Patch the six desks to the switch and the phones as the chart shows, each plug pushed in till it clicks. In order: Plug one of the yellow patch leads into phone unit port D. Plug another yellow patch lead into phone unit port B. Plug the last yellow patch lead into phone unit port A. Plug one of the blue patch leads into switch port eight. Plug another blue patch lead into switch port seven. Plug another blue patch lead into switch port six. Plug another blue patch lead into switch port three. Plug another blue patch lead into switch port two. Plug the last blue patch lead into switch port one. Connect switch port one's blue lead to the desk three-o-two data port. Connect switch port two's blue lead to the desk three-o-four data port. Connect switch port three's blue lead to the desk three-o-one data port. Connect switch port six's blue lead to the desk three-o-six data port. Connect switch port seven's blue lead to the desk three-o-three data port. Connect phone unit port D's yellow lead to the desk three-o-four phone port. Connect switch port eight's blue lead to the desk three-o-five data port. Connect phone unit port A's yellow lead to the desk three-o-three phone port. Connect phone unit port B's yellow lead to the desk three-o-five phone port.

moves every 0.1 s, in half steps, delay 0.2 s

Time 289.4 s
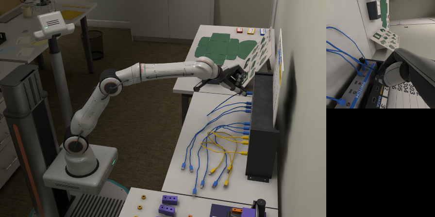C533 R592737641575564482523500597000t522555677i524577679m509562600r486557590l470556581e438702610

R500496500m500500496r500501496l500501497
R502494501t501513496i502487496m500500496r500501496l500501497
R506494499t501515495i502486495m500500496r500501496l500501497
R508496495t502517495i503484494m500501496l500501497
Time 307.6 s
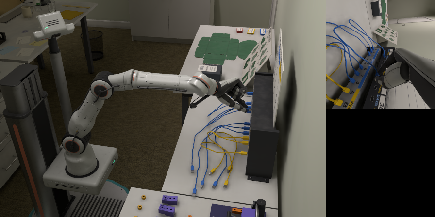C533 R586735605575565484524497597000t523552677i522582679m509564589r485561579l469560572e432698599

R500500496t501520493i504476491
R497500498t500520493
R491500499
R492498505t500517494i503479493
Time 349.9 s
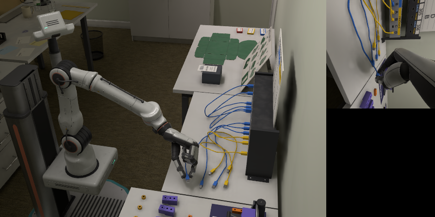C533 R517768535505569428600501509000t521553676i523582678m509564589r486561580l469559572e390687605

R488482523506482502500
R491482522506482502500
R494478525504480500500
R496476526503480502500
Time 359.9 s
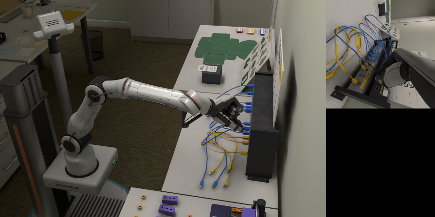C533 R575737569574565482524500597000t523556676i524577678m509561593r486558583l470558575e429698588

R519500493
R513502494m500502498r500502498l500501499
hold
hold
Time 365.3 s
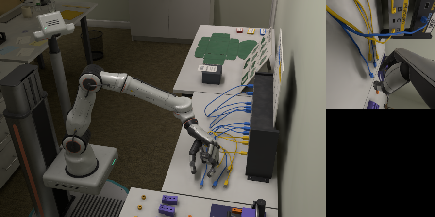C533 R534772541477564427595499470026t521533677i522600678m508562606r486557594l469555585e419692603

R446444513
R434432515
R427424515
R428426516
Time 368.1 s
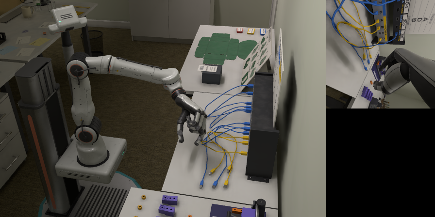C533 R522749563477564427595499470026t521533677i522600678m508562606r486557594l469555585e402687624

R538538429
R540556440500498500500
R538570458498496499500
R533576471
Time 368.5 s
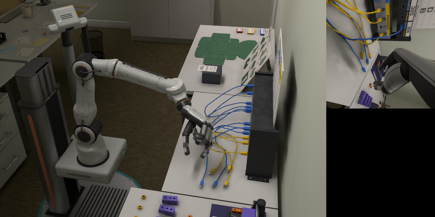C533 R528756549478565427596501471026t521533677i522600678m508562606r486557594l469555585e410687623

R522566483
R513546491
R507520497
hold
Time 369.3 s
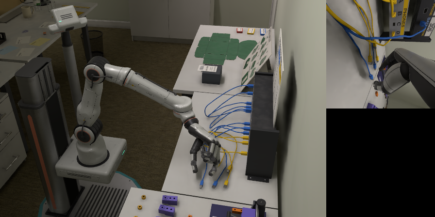C533 R535772543479564426596500473026t521533677i522600678m508561606r486557594l469555585e422690619

R495508490t500510500i500493500
R494510487t500505500i500493499
R494512487501498498500t501500500i500497499
R494512487t501504499i501493499m500501499r500500499l501501499
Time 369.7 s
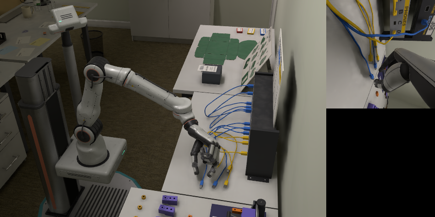C533 R535774541479564426596500473015t521542677i522594679m508561606r486557594l469555585e422690619

R495514490t500501500i500498500m500501500r500499500l501500500
R495514492t500504499i501496499m499500499r500500499l501500499
R497516493t501511497i502490497m499500496r500500496l500501497
R498516496t500501500i501499500m499500500r500501500l500501500
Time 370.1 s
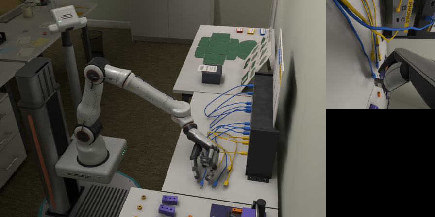C533 R534777539480565426597500474011t522544676i522589678m509562605r486557594l470555584e423690618

R498516499t500506499i501495499m500500498r500500499l500500499
R498514499t500509497i501490497m500500496r500501496l500501497
R498514499t499495501i499505501m499500502r500500501l500499501
Rm499500503l500500502
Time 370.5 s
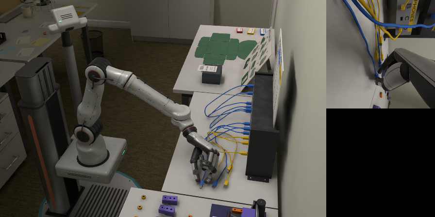C533 R534781538480565426597500474002t522550675i524583676m508562603r486557592l470556583e424690617

Rt500491503i498510503r500500503
Rt500496501i498510503m499500502r500500502l501500501
R498504499t500499500i498509502m499500501
Rt500501500i499508502
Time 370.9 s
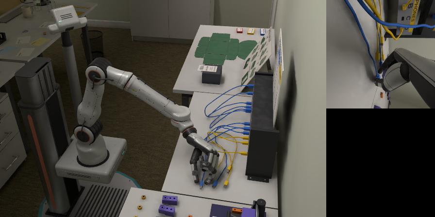C533 R534781538481564426597499474010t521543677i523586677m507562605r486558593l469556584e425691617

Ri499507501m498500500
hold
R498502499i500506501m498500500
Rt501506500i503497501
Ri504496500m498500499
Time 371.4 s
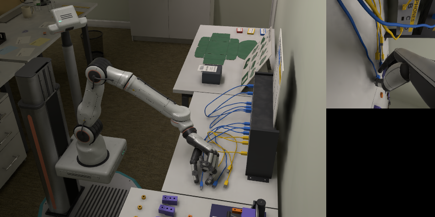C533 R534781538481564426597499474011t521543677i523589678m506562606r486557594l470556584e425691617

Rt500506500i504494500
Rt500506500i503493499m498500500
hold
Rt500505500i502493499m498500500
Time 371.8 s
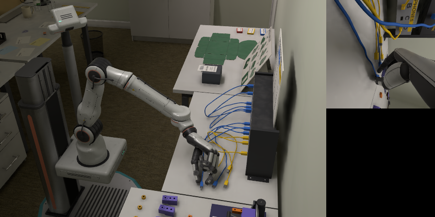C533 R534780537481564426597498474004t522549677i527587679m504562605r486557594l470556584e425691617

Rt500505499i502493499
Rt500506499i501493499m500499500
Rt500504499i499494498m502500500r500500499
Rt501510497i499487495m503500496r500500496l500500497
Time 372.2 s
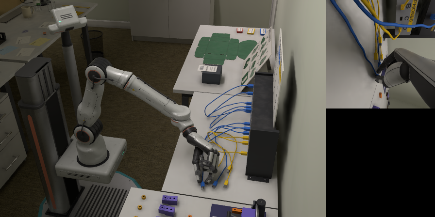C533 R535780537481564425597498474000t522555677i528584680m503562605r486557594l470556584e425691617

Rt502516494i500480492m503499495l501500496
Rt503519493i501479492m502500495r500500496
Rt502510496i500489496m502500495r500500496l501501496
Rt501504499i498494498m501500496r500500496
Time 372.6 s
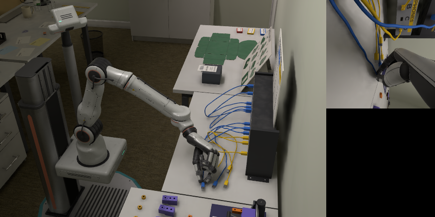C533 R535780538481564426597498474000t521560675i527578677m506561601r486557590l470556581e425691617

Rt501498501i497500500m501501496r500501496l500501497
Rm501501499r499501498l500501499
Rm501500501r499501500l500500501
Rt503499501r499501501
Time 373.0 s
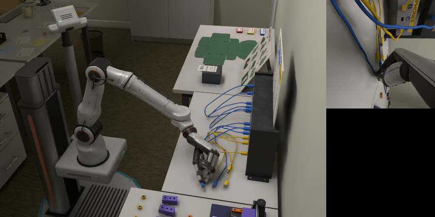C533 R534781538481564426597499474000t519563674i525575676m508562596r486558586l470557577e425691617

Ri499500500m501500502
Rr500500501
hold
Ri500499500l501500501
hold
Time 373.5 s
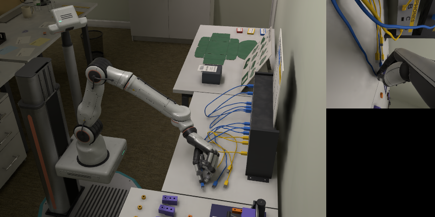C533 R534781538481564426597499474000t519563674i524575676m509562598r486558587l470557579e425691617

hold
R498498499t503500500
hold
hold
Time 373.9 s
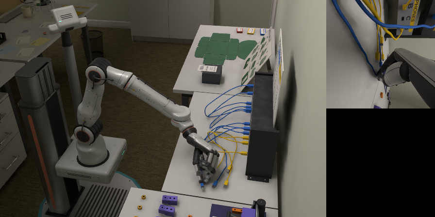C533 R534781538481564426597499474000t519563675i524575677m509562598r486558588l470557579e425691617

Rt503502499i500497499
R498498499t503504499i501495498m500500499r500500499l500500499
Rt503505499i501494498m500500498r500501498
Rt503507498i501493498l500500498
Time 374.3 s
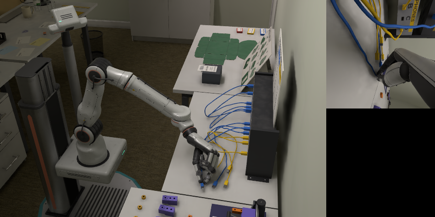C533 R534781538480565426597500474000t519561675i523577677m509562598r486558588l470557579e425691617

Ri501492498m500500498r500501498
Rt503508497i501491497m500500498r500501498l501501498
Rt503507498i501492497r500500499l501500499
Rt503498500i500500499m500500503r500499503l501500502
Rt503488501i499509500m500498506r500499503l501498504
Rt502484501i498513501m499498506l501497505
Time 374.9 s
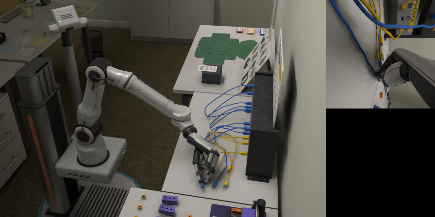C533 R534781538480565426597500474000t519561675i523576677m509563595r486559585l470558577e425691617

Rt501486501m499499505r500500503l501498504
Rl500500503
Rm500501503r500500503
Rr500500503l500501502
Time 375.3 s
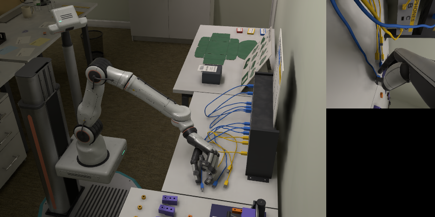C533 R534781538480565426597500474007t521546676i522587678m509561602r486558588l470554582e425691617

hold
Rr500499502
hold
Ri501500500
Rm499500500
R497494501
R497486501
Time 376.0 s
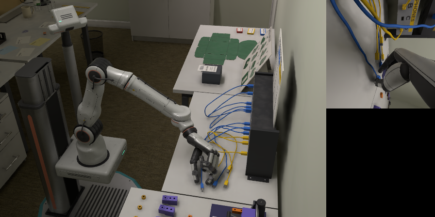C533 R534781538480565426597500474011t521543676i522589678m509562605r486557593l470556585e425691617

R496478500500496500500t500495500i499505500
R496470500500490500500t500490500i499511500
R494470498500484500500
R492476497500478500500
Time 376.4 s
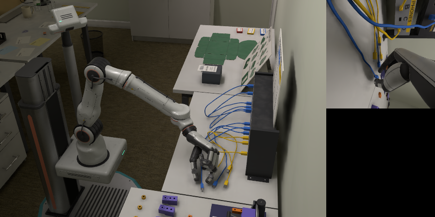C533 R534778538482564426597500476015t521541676i523591678m508562605r486557593l470556585e423690617

R492482497500478500500i500502500
R494488498500482500500
R496492500500488500500
hold
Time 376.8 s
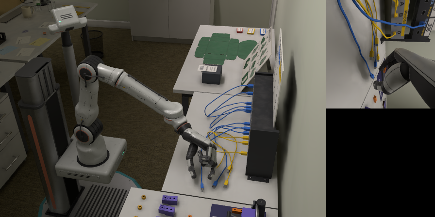C533 R533773537493564423600500491026t521533676i522600678m508562605r486557593l470556585e416688619

hold
R500498500i499500500m501500500
hold
R499500497t500505500i499495500
R499506494500498500500t500511500i499489500
R498512489502496501500t500504500i500495499
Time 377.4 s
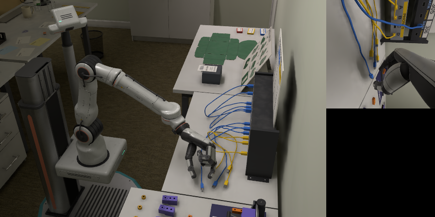C533 R533773537496564423600500495027t521533676i522600678m509562605r486557593l470556585e414688619

R498516489t500499500i500498499
R499516490501498498500t500502500i500497500
R498516492t501504499i500495499
R498516496500498500500t501512497i501488497m500500496r500500497l500501497
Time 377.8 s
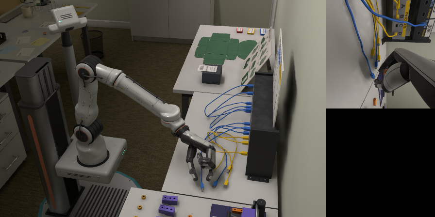C533 R533775535497565424600501496017t521539676i522593677m509562605r486557593l470556585e415688618

R498518499t500502500i500499500m499500500r500500501l501500500
R498518499t500502500i500499500r499500500l501500500
R498516499t499494502i499506502m500500503r500500502l500499502
R498512499t500500501i499500500m500500501
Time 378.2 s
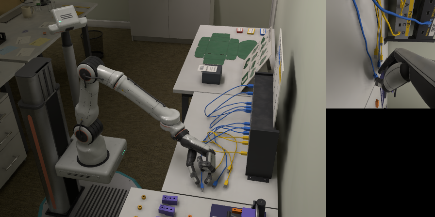C533 R533779534498565424600501498005t522547675i522585676m509562603r486557592l470556583e416689617

Rt501508498i501492498m500500497r500501497l500500498
Rt502517496i503484496m500499495r500500496l501501496
Rt502513496i502487496r500500496
Rt501504499i501495499m500500495r500500496l501501496
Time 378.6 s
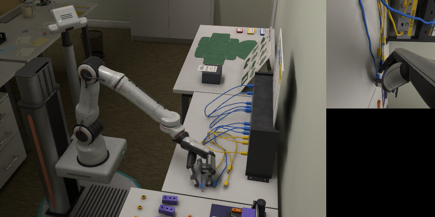C533 R534782534498565424600500498008t521545676i522587677m509562604r486557593l470555584e417689617

Rt499496501i499503501m500500495r500500496l501501496
Rt499493502i499505502r500500496
R498500499i499506502m500501498r499501498l500500498
Rt500501500i500500501m500501502r499501501l500500501
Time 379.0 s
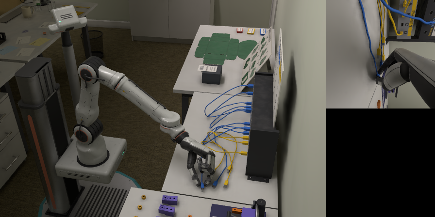C533 R534782534498565424600500498000t522551675i523581676m509561598r486557587l470557579e417689617

R498500499t501511498i501492498m500501501r499501501l500500501
Rt502518495i503484495m500501498r500501499l500501499
Rt502517495i503484494m500500496r500501496l500501497
Ri503484494m500500496
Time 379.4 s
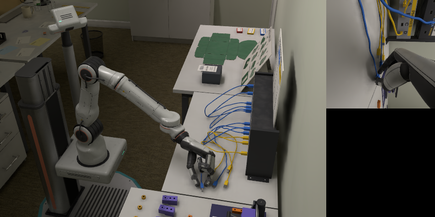C533 R534781534498565424600500498001t521550675i523582677m509562598r486558586l470557578e417689617

R498498499m500500496r500501496l500501497
Rm500501496l500501497
Rt501515495r500501497
Rm500501498r499502498
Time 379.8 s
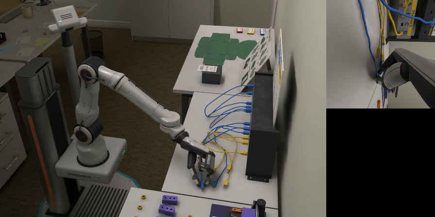C533 R533781534498565424600500498000t522553675i523580677m509563593r486559582l469558575e417689617

hold
Rt501514496i502485495m500500499
R499492502t501506498i501492498m500500498r500501499l500501499
R499480502t500504499i500495499
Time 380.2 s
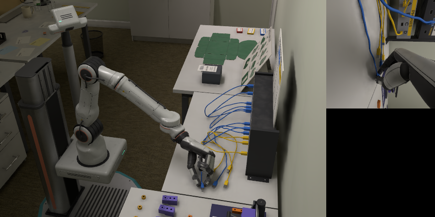C533 R533781534498565424600500498000t522553675i523580677m509564590r485561580l469559573e417689617

R492468509496498502500m500500499
R479460522493494507500t501505499l501499500
R463462540489488514500t501506499i501494498m500500501
R450472553484482521500t501508498i501493498
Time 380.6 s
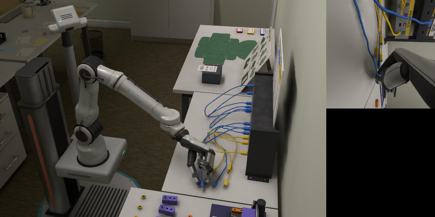C533 R533778534498564423600501498000t522552676i523581677m509564588r486561579l468560572e415688618

R441482560482482524500t501509497i502491497
R439484563481482526500t501511496i502489496
R445484564483482527500t501513496i502486495
R449482565482482529500t501514496i502485495
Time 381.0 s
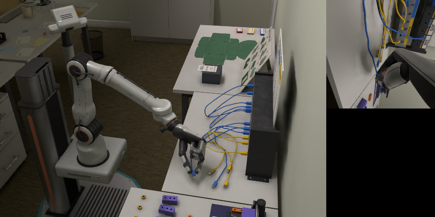C533 R523771545500554416598515509000t522552676i523581677m510564589r486561579l468559572e402687624

R460480567483482527500t502516495i503483494
R469478571483482527500
R480476573481482526500t502517495
R492476573481482526500
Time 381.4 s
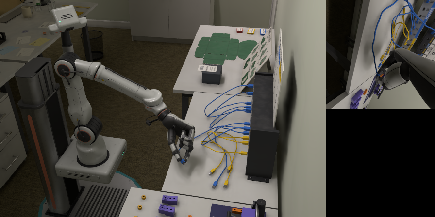C533 R513766558504542409591535520000t522552676i523580677m510564589r486561579l468559572e387687627

R504472576483482527500
R513470580483482527500
R520468581481482526500
R521468582480482528500
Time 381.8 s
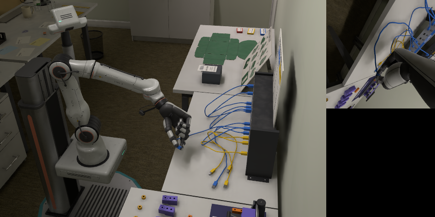C533 R511760575511529405579555526000t522553676i524580677m510564589r486561579l468559572e382688624

R522468581481482526500
R524468582481480526500
R522466581481482526500
R522466581479482525500
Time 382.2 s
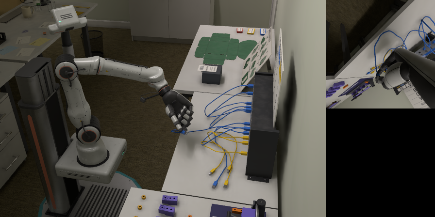C533 R516753592520518404563573527000t522553676i524580677m510564589r486561579l468559572e389687622

R523466579479480525500
R526466578479480525500
R534468574482482524500
R544472568482482524500
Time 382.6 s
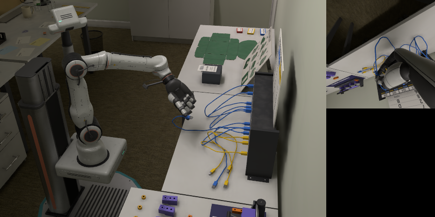C533 R521745610532509406543587523000t522553676i524580677m510564589r486561579l468559572e398687624

R562478556481482523500
R582482547481482523500
R593488528482482521500
R602494515484484518500
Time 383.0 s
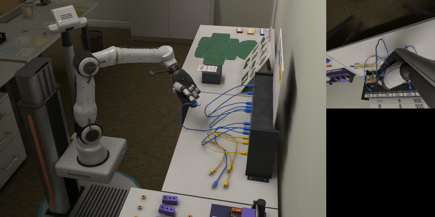C533 R532739625545504411523596515000t522553676i524580677m510564589r486561579l468559572e411688631

R602500503486486515500
R604502500487486513500
R588500496489488510500
R564500496493490507500
